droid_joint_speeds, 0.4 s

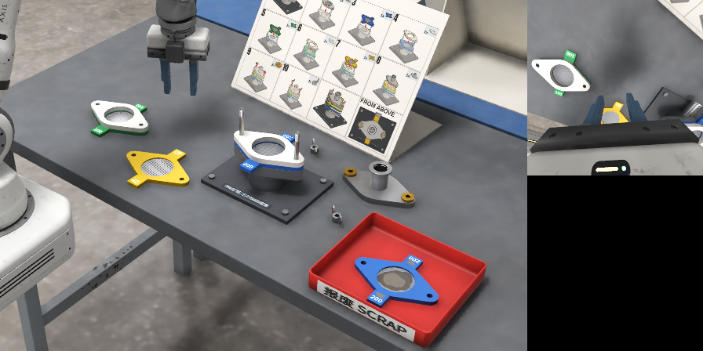R joints 10 19 119 -1 42 -38, 496 -76 113, 0 -1 -100, 47 -88 1, 40. Torso joints 507. Base. Camera -645 -1010 978, 68 44 -59, 56 -83 2

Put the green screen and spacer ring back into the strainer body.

[-0.49, 0.21, -0.01, -0.02, -0.20, 1.38, 0.64, 0.000, 0.000, 0.000, 0.000]
